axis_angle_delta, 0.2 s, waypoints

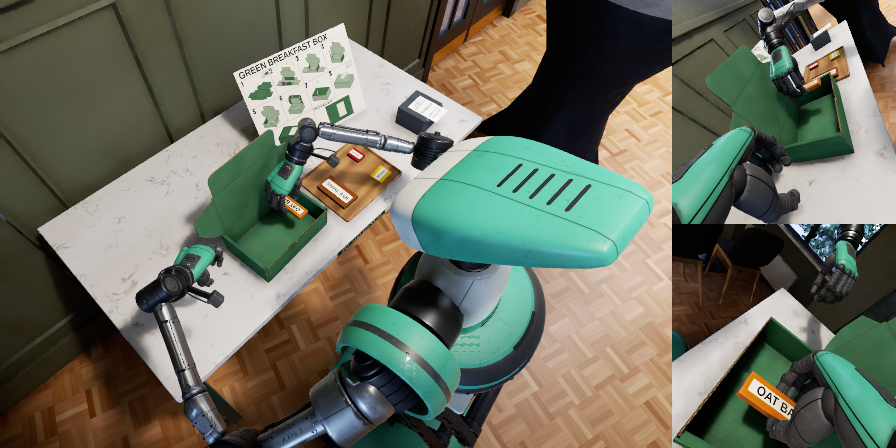R 518 -66 893, 0 1 -100, 3 100 1, 29, tips 15 21 124, 21 65 125, 4 65 126, -12 64 122, -28 62 109. L 505 220 942, 7 -15 -99, -40 90 -17, 30, tips 15 -25 124, 21 -70 125, 4 -69 125, -13 -70 121, -28 -72 109. Base. Camera 28 409 1864, 30 -44 -85, -80 -60 3

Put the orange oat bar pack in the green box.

right position: 0.1 0.8 -4.1; rotation: 0.02 0.07 -1.00 4.0; gripper: 1.5; thumb: -0.1 1.0 -0.2; index: 0.0 -0.5 -0.1; middle: 0.0 -0.2 -0.1; ring: 0.0 -0.3 0.0; little: 0.0 0.0 0.0
left position: 0.0 -0.1 0.0; rotation: 0.49 0.18 -0.85 0.4; gripper: 2.9; thumb: 0.0 0.0 0.0; index: 0.0 0.0 0.0; middle: 0.0 0.0 0.0; ring: 0.0 0.0 0.0; little: 0.0 0.1 0.0
base: 0.0 -0.1 0.0
